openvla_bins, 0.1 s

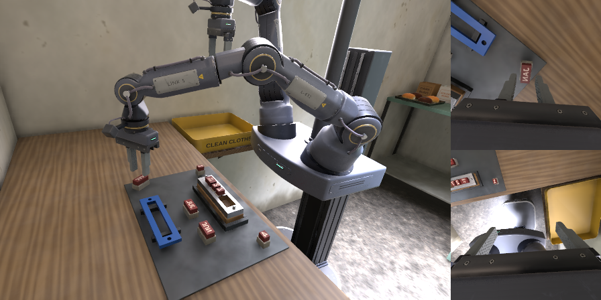R -22 -294 818, -7 90 43, -41 -42 81, 110. L -242 53 705, -7 90 43, -89 -25 38, 35. Camera 1295, 7 -90 -43

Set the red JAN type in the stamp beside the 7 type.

128 128 128 128 128 128 255 128 132 130 128 128 128 80
